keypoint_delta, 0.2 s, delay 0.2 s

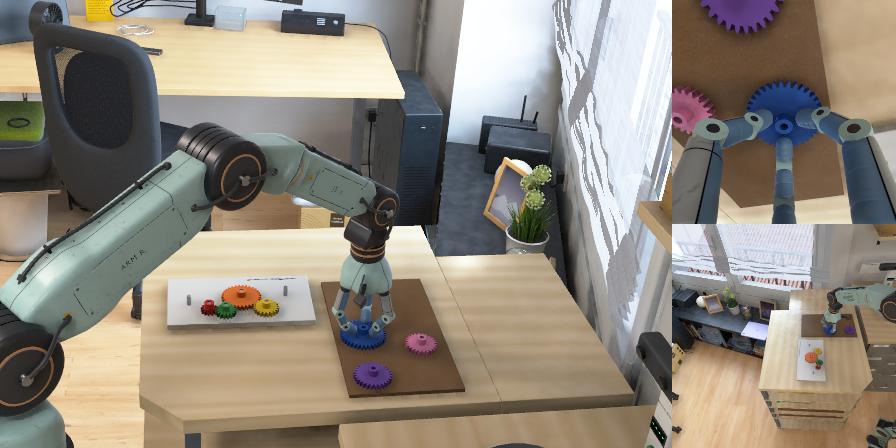R 111 1007 1398, 4 100 2, -78 1 62, 27, tips 0 -21 147, 19 11 146, -18 11 146. Base. Camera 1042, 3 50 87, 100 -6 0

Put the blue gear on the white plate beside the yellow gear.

R500502499492501506507500495t500506500i496498500m504498500 B500500500
